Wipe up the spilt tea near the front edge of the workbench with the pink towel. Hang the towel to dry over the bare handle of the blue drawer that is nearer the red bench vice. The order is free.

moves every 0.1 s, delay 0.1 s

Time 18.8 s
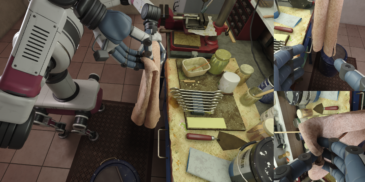C556 R507573326571571494430571506003t500489644i523506645m500510647r477506645e428584282 L518626373500550413400500499052t500535645i523466647m500466647r477466647e486608495

hold
hold
hold
hold
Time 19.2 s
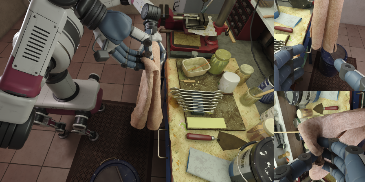C556 R508573325571571494430571506003t500489644i523506645m500510647r477506645e428584282 L518626373500550413400500499052t500535645i523466647m500466647r477466647e486608496

hold
hold
hold
hold
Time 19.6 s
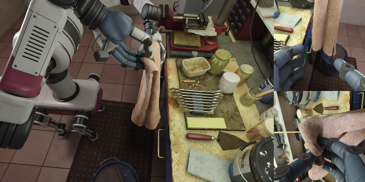C556 R508573325571571494430571506003t500489644i523506645m500510647r477506645e428584282 L518626373500550413400500499052t500535645i523466647m500466647r477466647e486608496

hold
hold
hold
hold
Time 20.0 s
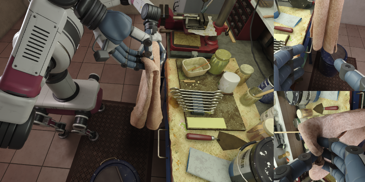C556 R508573325571571494430571506003t500489644i523506645m500510647r477506645e428584282 L518626373500550413400500499052t500535645i523466647m500466647r477466647e486608496

hold
hold
hold
hold
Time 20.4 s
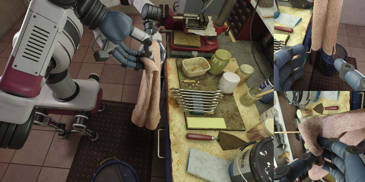C556 R508573325571571494430571506003t500489644i523506645m500510647r477506645e428584282 L518626373500550413400500499052t500535645i523466647m500466647r477466647e486608496

hold
hold
hold
hold
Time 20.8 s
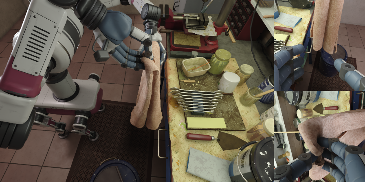C556 R508573325571571494430571506003t500489644i523506645m500510647r477506645e428584282 L518626373500550413400500499052t500535645i523466647m500466647r477466647e486608496

hold
hold
hold
hold
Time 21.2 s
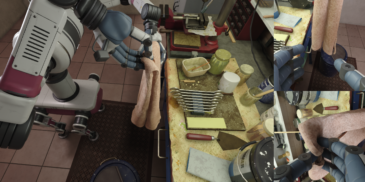C556 R508573325571571494430571506003t500489644i523506645m500510647r477506645e428584282 L518626373500550413400500499052t500535645i523466647m500466647r477466647e486608496

hold
hold
hold
hold
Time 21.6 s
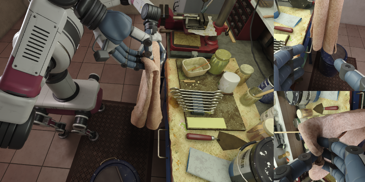C556 R508573325571571494430571506003t500489644i523506645m500510647r477506645e428584282 L518626373500550413400500499052t500535645i523466647m500466647r477466647e486608496

hold
hold
hold
hold
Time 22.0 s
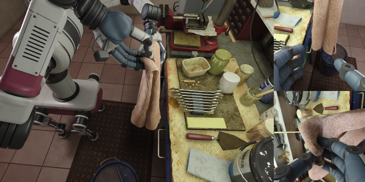C556 R508573325571571494430571506003t500489644i523506645m500510647r477506645e428584282 L518626373500550413400500499052t500535645i523466647m500466647r477466647e486608496

hold
hold
hold
hold
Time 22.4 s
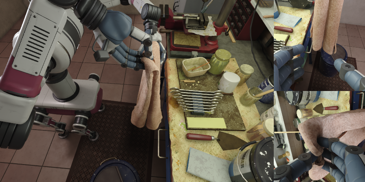C556 R508573325571571494430571506003t500489644i523506645m500510647r477506645e428584282 L518626373500550413400500499052t500535645i523466647m500466647r477466647e486608496

hold
hold
L501502482498500500500
L501505464496500500500e507503472
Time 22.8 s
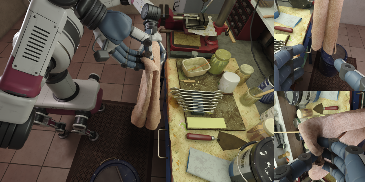C556 R507573326571571494430571506003t500489644i523506645m500510647r477506645e428584282 L518626370500549413400500500052t500535645i523466647m500466647r477466647e487609493

L501507456495500500500e507505466
L501507458495500500500e506507466
L501506460495499500500
L501506462496499499500t500499500i500501500m500501500r500501500
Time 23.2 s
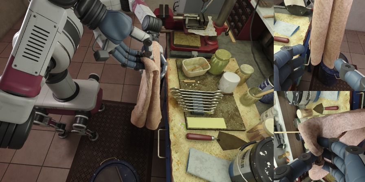C556 R508573326571571494430571506003t500489644i523506645m500510647r477506645e428584282 L518629352500543410400499500052t500535645i523466647m500466647r477466647e490612479

L499506465t500495499i500503499m500503499r500503499
L498505469t500498500i500503500m500503500r500503500
L498505471t500496499
L498505472t500499500i500502500m500502500r500502500
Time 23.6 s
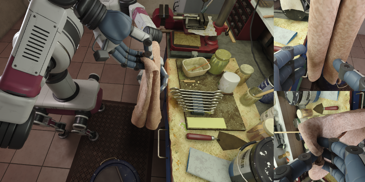C556 R507573325571571494430571506003t500489644i523506645m500510647r477506645e428584282 L518631338501541409400500500047t500533645i523468647m500468647r477468647e490614466

L497505472t500496500
L497505474t500492498i500504499m500504499r500504499
L498504484t500489498i500505499m500505499r500505499
Lt500492498
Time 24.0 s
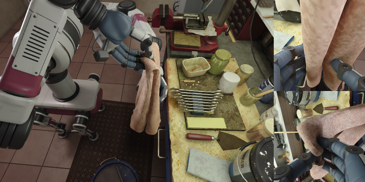C556 R508573325571571494430571506003t500489644i523505645m500510647r477506645e428584282 L517633329500541409400500500040t500528644i523471646m500471646r477471646e489615457

L500500500499500500500t500497500
L500499500t500498500i500503500m500503500r500503500
Lt500495499i500505500m500505500r500505500
Lt500493499
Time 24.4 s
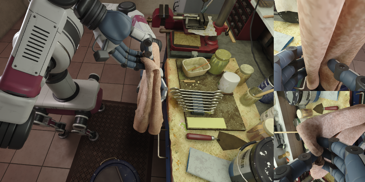C556 R508573325571571494430571506003t500489644i523505645m500510647r477506645e428584282 L517633328500541409400500500030t500523643i523475646m500475646r477475646e489616456

Lt500493499i500505500m500505500r500505500
Lt500494499i500504500m500504500r500504500
Lt500495499i500504499m500504499r500504499
Lt500495499i500504499m500504499r500504499
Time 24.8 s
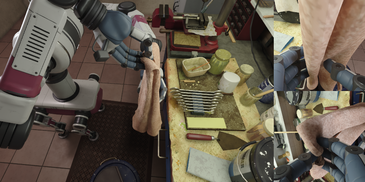C556 R508573325571571494430571506003t500489644i523505645m500510647r477506645e428584282 L517633328501541409400500499017t500515642i523480646m500480646r477480646e489616456

Li500504499m500504499r500504499
R501500500 L501500500
R508500497 L510497498501499493500t500497500i500503500m500503500r500503500
R517500494 L519494496501498485500m500503500
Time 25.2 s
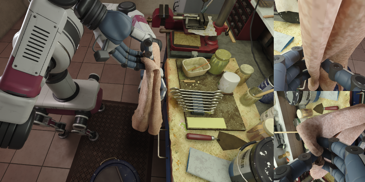C556 R509573325570571494430571506003t500489644i523505645m500510647r477506645e428584282 L519633328502541409400504499011t500512642i523484645m500483645r477484645e488615455

R522500492 L524493495501497481500t500497500i500502500r500502500e497488492
R523500492 L525494495501497481500i500503500m500504500r500503500e497490491
R522501492 L525494495501498481500t500497499e497493489
R522503493 L526497494501498481500t500497499i500503500m500504499
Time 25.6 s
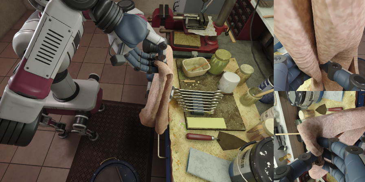C556 R518574322570571495429570506003t500489644i523505645m500510647r477506645e432584284 L529630326516540410405531496008t500511642i523486645m500485646r477487645e487612451

R522506493 L527499494502498481500t500496499m500504499r500502500
R522508493 L526502494503498481500i500502500r500502500
R521509493 L526505493504498481500t500496499m500505499
R521510494 L526507493504498481500t500496499i500502500r500502500
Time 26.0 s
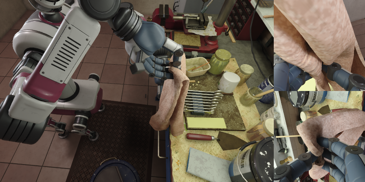C556 R526576319570571494429570506003t500489644i523505645m500510647r477506645e435584285 L539630323528537411415553496007t500510642i523488645m500485646r477488645e486612446

R516515495 L521511494504498482500t500496499
R510519497 L514515495504498483500i500502500r500502500
R503525499 L506520496503498484500t500495498i500503499m500506498
R497528500 L499524497503499485500
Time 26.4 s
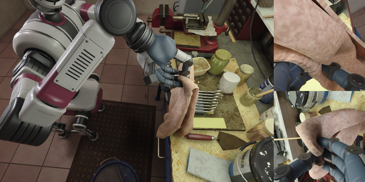C556 R532585317570571494429571506003t500490644i523505645m500510647r477506645e436588284 L547637321540533415434575498006t500509642i523489645m500485646r477490645e484615439

R494528500 L497525498503500486500
R493525500 L495523498504501488500
R493523501 L494521499504501488500r500501500
R490525501 L494522501505501486500e504533508
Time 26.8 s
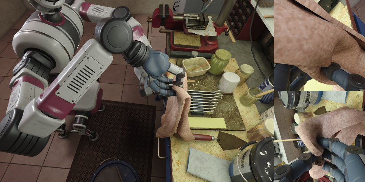C556 R530595317571570494430571506003t500490644i523505645m500510647r477506645e434592281 L545646320544530416447585502006t500509642i523490645m500485646r477490645e483615439

R487526501 L493522501506502483500
R485526501 L490522500506503482500m500507498
R484526501 L490523501506503483500
R483524502 L490522502505503484500
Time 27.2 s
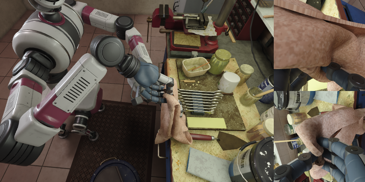C556 R525606318571570494430571506003t500490644i523505645m500510647r477506645e428598276 L542655320548526416469594511006t500509642i523490645m500485646r477491645e484629442

R480522502 L488519501504503486500
R479522502 L487518501503503489500
R480523501 L487517501502502492500
R481523501 L488517501501501496500
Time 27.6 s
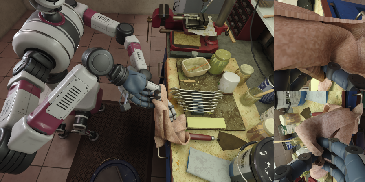C556 R516615319571570494430571506003t500490644i523505645m500510647r477506645e422603272 L537663321549522416487598517005t500509642i523490645m500485647r477491645e483640445

R483520502 L490514501
R490511501 L495508500
L499503500
hold
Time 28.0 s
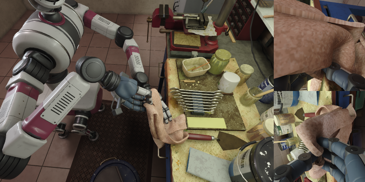C556 R511622319571570494430571506003t500490644i523505645m500510647r477506645e416607270 L534668321549521416489598518005t500509642i523490645m500485647r477491645e482647446

hold
hold
hold
hold
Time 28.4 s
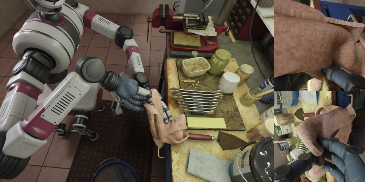C556 R511622319571571494430571506003t500490644i523505645m500510647r477506645e416607270 L534668321549521416489598518005t500509642i523490645m500485647r477490645e482647446

hold
hold
R500500502 L499500501
R499500509e507501502 L497501509
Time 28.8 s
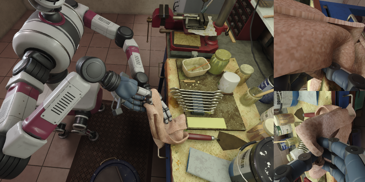C556 R511622319571571494430571506003t500490644i523505645m500510647r477506645e416607270 L534668321549521416489598518005t500509642i523490645m500485647r477490645e482647446

R498500516 L496501517
R499500521 L496501521e504507524
R500500521 L497500521e504507524
R501500522 L500500522
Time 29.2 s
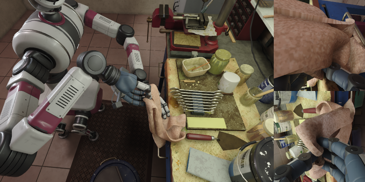C556 R510622327570571494430571506003t500490644i523505645m500510647r477506645e421605272 L532668329549521416489598518005t500509642i523490645m500485647r477491645e484649455

R502499522 L502500522
R501499522 L502500522
R501500522 L501500521
R502500522 L502500522
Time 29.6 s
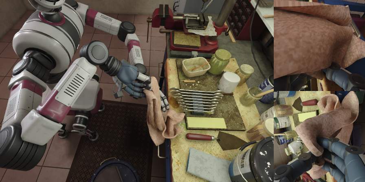C556 R511622336571571494430571506003t500490644i523505645m500510647r477506645e428602275 L533668339549521416489598518005t500509642i523490645m500485647r477491645e485649465

R502500522 L502500522
R502500522 L502500522
R502500521 L502500520
R501500513 L501500513e499502512
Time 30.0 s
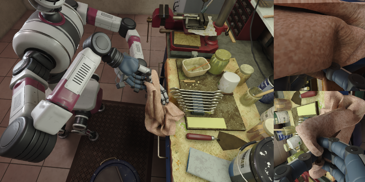C556 R512622344570571494430571506003t500490644i523505645m500510647r477506645e434599278 L533668347549521416489598518005t500509642i523490645m500485647r477491645e486649472

hold
hold
hold
hold
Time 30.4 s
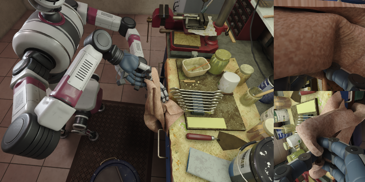C556 R512622346571571494430571506003t500490644i523505645m500510647r477506645e436598280 L533668349549521416489598518005t500509642i523490645m500485647r477491645e485649475

hold
hold
hold
hold
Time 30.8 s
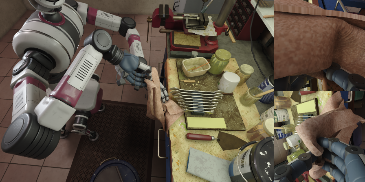C556 R512622346571571494430571506003t500490644i523505645m500510647r477506645e436598280 L533668349549521416489598518005t500509642i523490645m500485647r477491645e485649475

hold
hold
hold
hold
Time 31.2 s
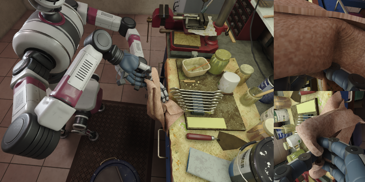C556 R512622346571571494430571506003t500490644i523505645m500510647r477506645e436598280 L533668349549521416489598518005t500509642i523490645m500485647r477491645e485649475

hold
hold
hold
hold
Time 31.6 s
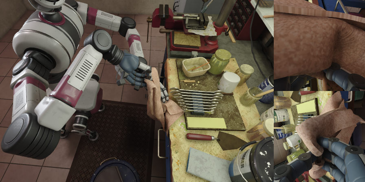C556 R512622346571571494430571506003t500490644i523505645m500510647r477506645e436598280 L533668349549521416489598518005t500509642i523490645m500485647r477491645e485649475

hold
hold
hold
hold
